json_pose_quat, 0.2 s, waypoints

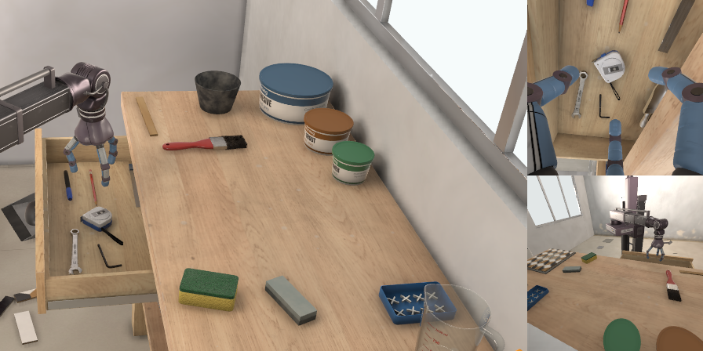R 35 718 877, 2 7 -100, 86 51 5, 94, tips 0 -55 147, 45 26 147, -49 29 147. Camera 1149 -548 1935, -39 75 -53, 85 52 11
{"arm": {"position": [0.035, 0.718, 0.877], "rotation": [0.008, -0.496, -0.868, -0.035], "gripper": 0.094, "thumb": [0.000, -0.055, 0.147], "index": [0.045, 0.026, 0.147], "middle": [-0.049, 0.029, 0.147]}}

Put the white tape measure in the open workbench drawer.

{"arm": {"position": [0.035, 0.694, 0.884], "rotation": [0.055, -0.489, -0.864, -0.109], "gripper": 0.123, "thumb": [0.000, -0.071, 0.147], "index": [0.061, 0.035, 0.147], "middle": [-0.061, 0.036, 0.147]}}
